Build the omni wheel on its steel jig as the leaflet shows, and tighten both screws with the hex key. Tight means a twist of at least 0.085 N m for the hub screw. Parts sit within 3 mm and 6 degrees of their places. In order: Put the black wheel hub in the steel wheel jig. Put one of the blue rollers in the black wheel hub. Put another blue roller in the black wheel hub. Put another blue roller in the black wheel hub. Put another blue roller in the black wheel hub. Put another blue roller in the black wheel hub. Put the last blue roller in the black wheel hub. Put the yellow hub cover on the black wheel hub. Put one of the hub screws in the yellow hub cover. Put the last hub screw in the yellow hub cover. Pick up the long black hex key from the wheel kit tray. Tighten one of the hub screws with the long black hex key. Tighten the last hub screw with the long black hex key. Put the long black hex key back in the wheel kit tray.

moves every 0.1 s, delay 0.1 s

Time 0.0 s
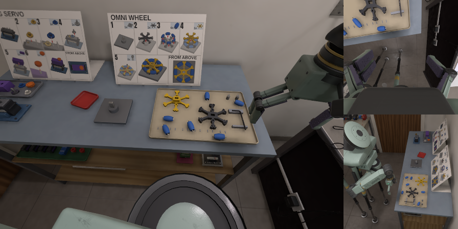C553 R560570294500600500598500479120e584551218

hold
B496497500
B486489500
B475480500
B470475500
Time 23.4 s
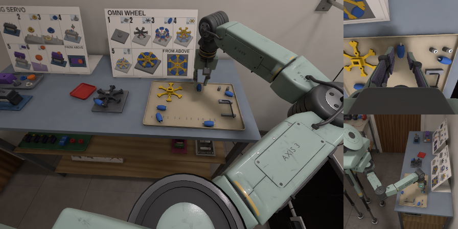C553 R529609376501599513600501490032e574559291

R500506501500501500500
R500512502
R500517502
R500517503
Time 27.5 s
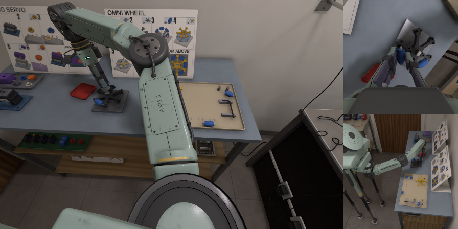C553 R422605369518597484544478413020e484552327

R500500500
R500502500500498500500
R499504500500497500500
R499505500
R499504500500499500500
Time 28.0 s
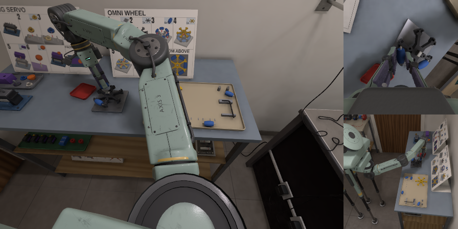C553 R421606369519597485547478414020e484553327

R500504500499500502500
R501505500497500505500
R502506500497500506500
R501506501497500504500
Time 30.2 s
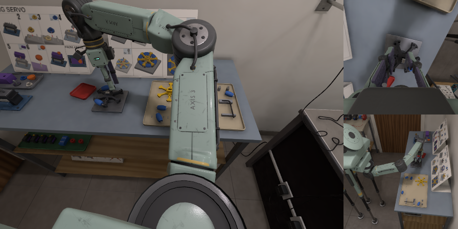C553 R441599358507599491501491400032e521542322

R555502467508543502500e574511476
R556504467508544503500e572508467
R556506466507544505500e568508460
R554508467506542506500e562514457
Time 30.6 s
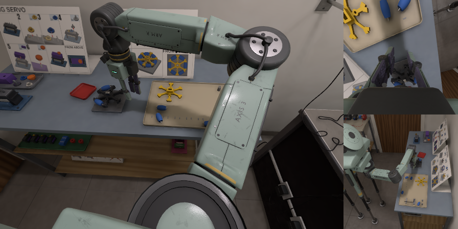C553 R463599344500600503443502418032e551545309

R549514471505539506500e556515455
R542519475504533506500e545513456
R526519484502521504500
R512516492500510501500
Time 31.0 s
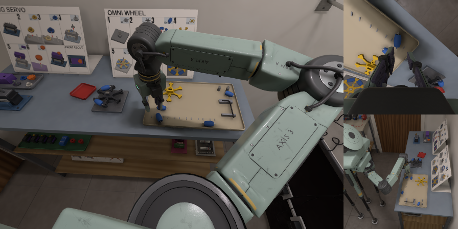C553 R482605333495599512410500457032e571550293

R503510498
R501503500500500500500
R500500500
R500500500500500500500
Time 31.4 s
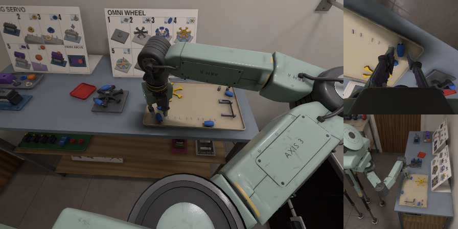C553 R484609332494599512408500461032e572551292

R500501500
R501505499
R501511499501499500500
R500516500
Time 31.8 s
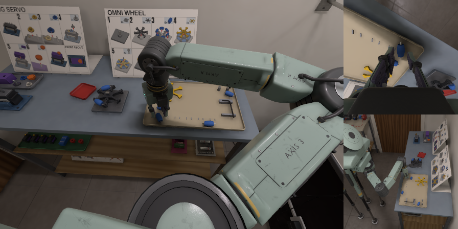C553 R484611332495599513408500461032e572552292

R499517501
R499512501
hold
hold
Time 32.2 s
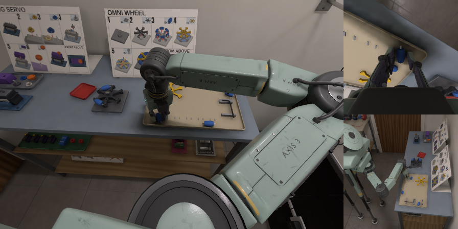C553 R484616332495599513408500460032e572554293

R500500500500500500480
R500500500
hold
hold
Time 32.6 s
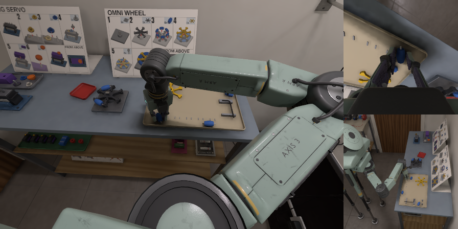C553 R484616332495599513408500460021e572554293

hold
hold
hold
hold
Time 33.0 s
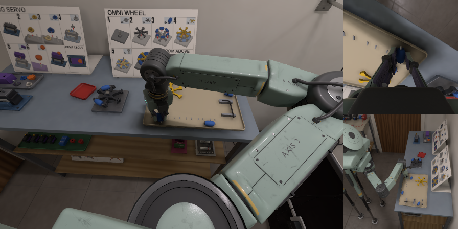C553 R484616332495599513408500460020e572554293

hold
hold
R500491500
R498480501500501501500
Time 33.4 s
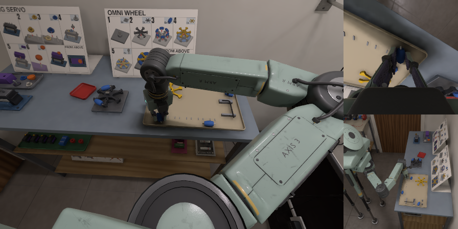C553 R484613332494599513408500460020e572553293

R487471508499504502500
R474468516498507504500
R457471525497511506500
R446478531497514508500
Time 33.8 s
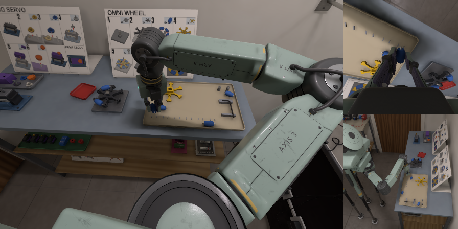C553 R474602338491599511405494469020e564548299

R439485536497516509500
R439493537497517509500e455501537
R445503532497515509500
R453511527498513507500
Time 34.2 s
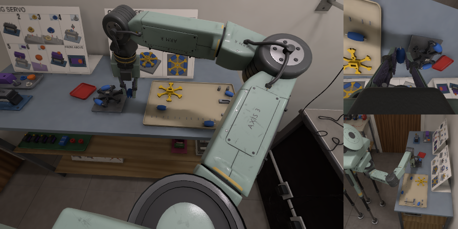C553 R450599352481598508402482492020e545547315

R471515517499508505500
R487515508
R498511503
hold
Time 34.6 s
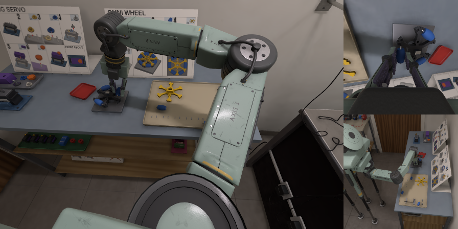C553 R442605357478597508403478499020e539550319

R500501500
hold
hold
R500502500
R500504499501500500500
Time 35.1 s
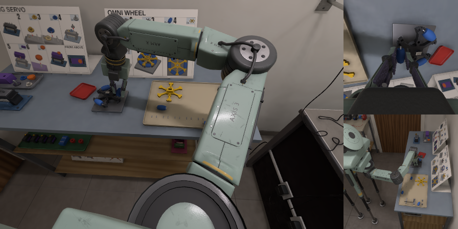C553 R442605357478597509403478499020e539550319

R500505499
R500504499500500500500
R500505500497500500500
R500505501494500500500
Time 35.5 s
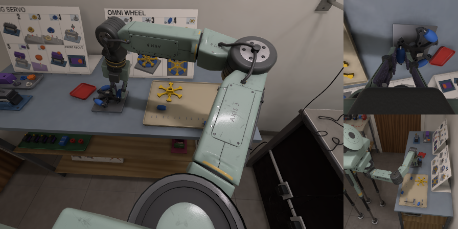C553 R441607357478597508403478499020e539551319

R500506501494500500500
R500505501495500500500
R500503500
R500502500
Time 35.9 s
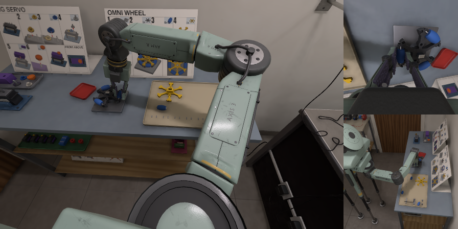C553 R442608357478597501403478501020e538553321

hold
hold
R500500500500500500515
R500500500500500500507
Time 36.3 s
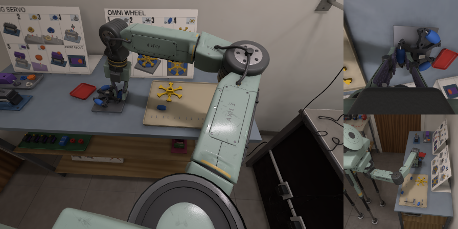C553 R442609357478597501403478501020e538553321

hold
hold
hold
hold
R501492500500499500500
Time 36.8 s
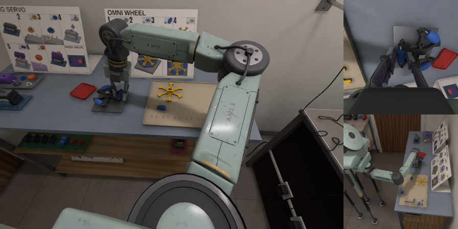C553 R442609357478597501403478501027e538553321

R504483499500497499504
R516477496502486496500
R530477492504473493500
R544484489505461491500
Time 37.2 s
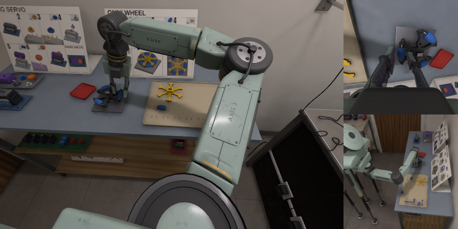C553 R448601355483598500403483480031e541550318

R553493486504452489500
R558501485502448487500
R559507484500447487500
R554514486498451488500
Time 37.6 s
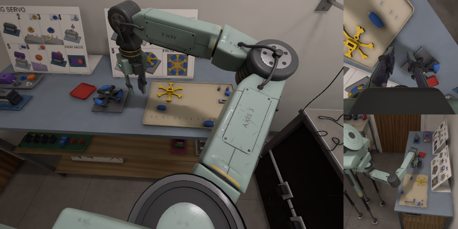C553 R468599350497600499431497428031e552551312

R546521488497458490500e521508486
R529522492497473493500e514498488
R514518496498488497500e506496493
R504510498499496498500
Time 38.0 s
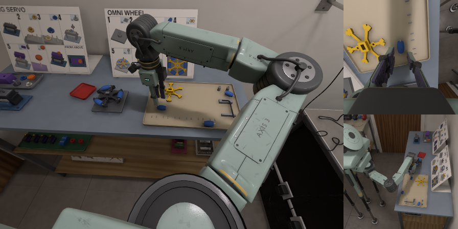C553 R484608346510599498475500403031e558552307

R501504500
hold
hold
R500506500500501499500
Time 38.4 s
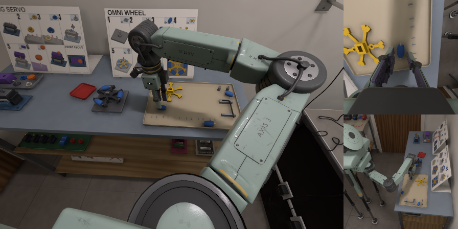C553 R485609346511599497476500403031e558552307

R501512500500501498500
R501517500
R502517500500500499500
R501511499
